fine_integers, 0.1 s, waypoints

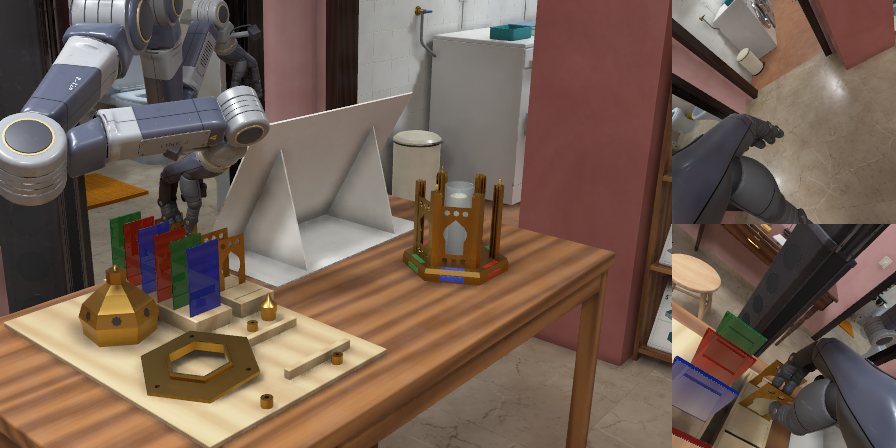R 171 -234 110, -8 8 -99, -70 71 11, 14, tips 14 32 125, 24 61 126, 6 61 125, -10 40 66, -21 39 59. L 244 549 171, 0 0 -100, -50 -86 0, 96, tips 15 12 123, 21 -106 124, 4 -106 125, -13 -107 122, -28 -104 102. Base. Camera 336 -1516 553, 6 94 -33, 100 -6 1
17138,-23418,11011,11708,-28638,-1575,1392,1449,3235,12469,2383,6123,12557,576,6131,12526,-979,3998,6591,-2092,3911,5926,24352,54850,17114,30319,-8191,-34,9600,1505,1198,12309,2109,-10565,12424,401,-10619,12530,-1254,-10691,12154,-2814,-10437,10222,0,0,0

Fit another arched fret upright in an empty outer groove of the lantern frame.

17142,-23437,11057,11715,-28635,-1566,223,1549,3835,12469,2383,5523,12557,676,5631,12526,-982,3998,6474,-2152,3920,5881,24349,54822,17162,30358,-8356,-105,9600,1505,1198,12309,2109,-10565,12424,401,-10619,12530,-1254,-10691,12154,-2814,-10437,10222,-1,0,6
